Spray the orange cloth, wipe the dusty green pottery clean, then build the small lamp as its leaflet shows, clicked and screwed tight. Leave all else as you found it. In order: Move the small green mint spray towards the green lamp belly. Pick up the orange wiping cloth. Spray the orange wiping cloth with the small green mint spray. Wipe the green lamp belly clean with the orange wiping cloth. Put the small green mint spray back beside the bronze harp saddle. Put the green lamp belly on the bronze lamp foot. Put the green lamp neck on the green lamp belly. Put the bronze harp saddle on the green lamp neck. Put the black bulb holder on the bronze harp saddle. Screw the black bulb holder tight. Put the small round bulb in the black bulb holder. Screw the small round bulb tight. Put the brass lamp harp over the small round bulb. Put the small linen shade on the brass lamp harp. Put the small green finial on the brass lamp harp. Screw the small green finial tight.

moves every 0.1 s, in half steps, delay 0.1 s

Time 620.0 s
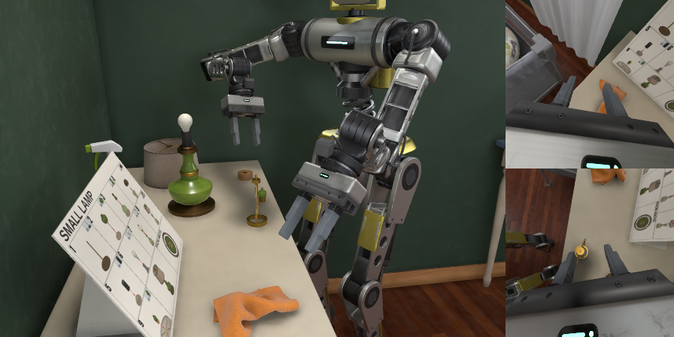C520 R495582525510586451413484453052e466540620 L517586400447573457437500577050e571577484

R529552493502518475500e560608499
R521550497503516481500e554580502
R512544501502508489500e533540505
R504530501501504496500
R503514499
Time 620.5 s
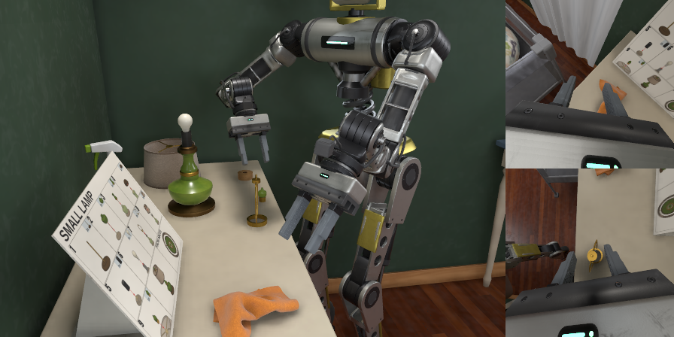C520 R501595524519585451407500464052e479562620 L517586400447573457437500577050e571577484

R501504498
R500502500
hold
hold
R502522501
R502544501500498500500
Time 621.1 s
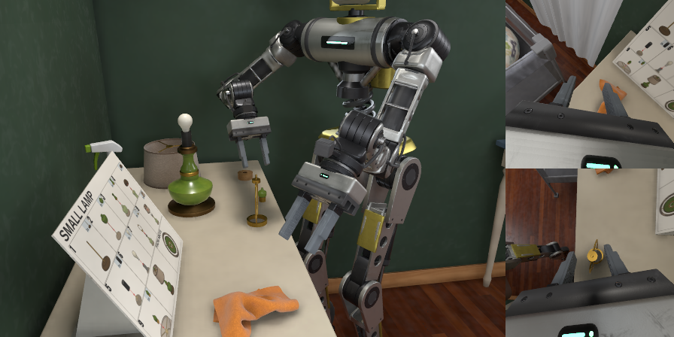C520 R501596523519585450406500465052e479563621 L517586400447573457437500577050e571577484

R500552500
R500548500
R500538500
R500526500
R500512500
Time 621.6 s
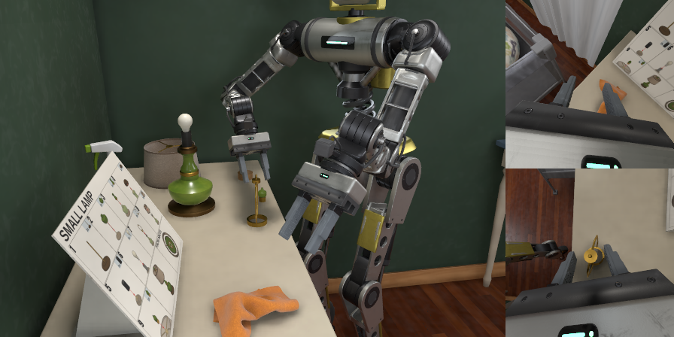C520 R501608524519585451407500464052e483566622 L517586400447573457437500577050e571577484

R500504500
hold
R500500500500500500460
R500500500500500500460
R500500500500500500464
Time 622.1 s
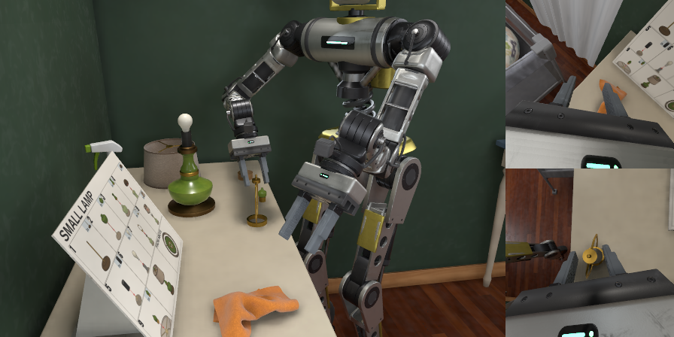C520 R501610524519585451407500464031e483567622 L517586400447573457437500577050e571577484

hold
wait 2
R499472502502496501500
R499448502504486505500
R498448503512464515500
R496462507518440524500
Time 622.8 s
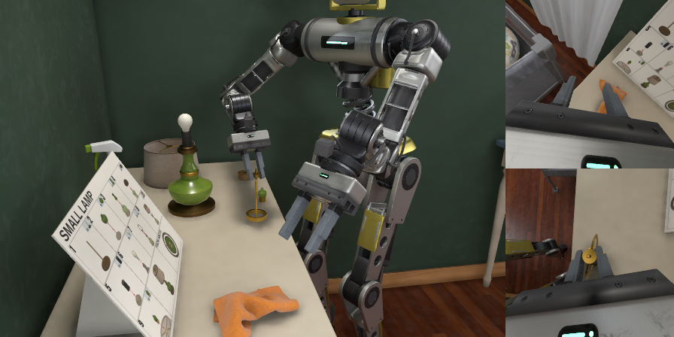C520 R501604524520586453409499460023e481565621 L517586400447573457437500577050e571577484

R493466507518428527500
R489466509519424525500
R487462513519424522500e463458440
R484458513516424520500e469454446
R479456513515424517500
